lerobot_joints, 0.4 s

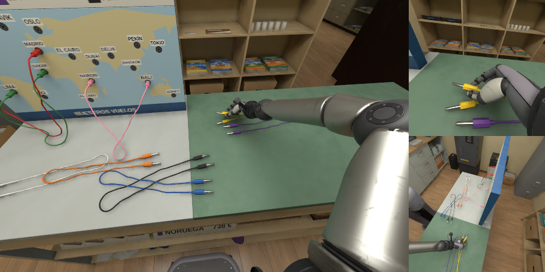R joints 127 37 24 88 -28 -1 32, 648 -161 34, 23 63 -74, 94 -34 0, 4, tips 13 27 104, 15 49 106, 5 38 53, -8 35 48. Torso joints 669. Base. Head -6 49. Camera 129 -10 489, 66 -6 -75, -10 -99 0
{"j1.pos": 126.8, "j2.pos": 36.7, "j3.pos": 23.6, "j4.pos": 87.9, "j5.pos": -27.8, "j6.pos": -1.0, "j7.pos": 31.6, "grip.pos": 5, "thumb_x.pos": 12.8, "thumb_y.pos": 26.9, "thumb_z.pos": 104.1, "index_x.pos": 14.6, "index_y.pos": 49.3, "index_z.pos": 105.5, "middle_x.pos": 5.4, "middle_y.pos": 37.8, "middle_z.pos": 53.1, "ring_x.pos": -8.2, "ring_y.pos": 34.8, "ring_z.pos": 47.9, "t1.pos": 669.3, "forward.pos": 0.0, "left.pos": 0.0, "turn_left.pos": 0.0, "pan.pos": -5.7, "tilt.pos": 48.7}

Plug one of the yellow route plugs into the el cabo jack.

{"j1.pos": 149.8, "j2.pos": 16.1, "j3.pos": 5.2, "j4.pos": 115.9, "j5.pos": -5.7, "j6.pos": 30.4, "j7.pos": 47.1, "grip.pos": 0, "thumb_x.pos": 13.8, "thumb_y.pos": 35.9, "thumb_z.pos": 102.1, "index_x.pos": 14.4, "index_y.pos": 40.8, "index_z.pos": 102.7, "middle_x.pos": 5.4, "middle_y.pos": 37.8, "middle_z.pos": 54.1, "ring_x.pos": -8.2, "ring_y.pos": 34.6, "ring_z.pos": 47.9, "t1.pos": 668.6, "forward.pos": 0.0, "left.pos": 0.0, "turn_left.pos": 0.0, "pan.pos": -5.7, "tilt.pos": 48.7}
